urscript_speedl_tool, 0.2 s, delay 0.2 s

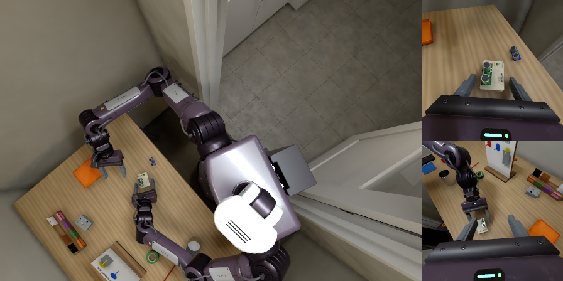R -415 1065 -37, 6 71 -71, -100 0 -9, 70. L -341 1268 -89, -20 68 70, 96 0 28, 76. Base. Camera 2091, 0 99 10, 100 0 0

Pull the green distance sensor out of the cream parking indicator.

speedl(in_tool([0.000, 0.000, 0.000, 0.00, 0.00, 0.00]), a=5) # right
rq_move(93) # right
speedl(in_tool([0.001, 0.002, 0.002, 0.00, 0.00, 0.00]), a=5) # left
rq_move(172) # left
set_base([0.000, 0.000, 0.00])
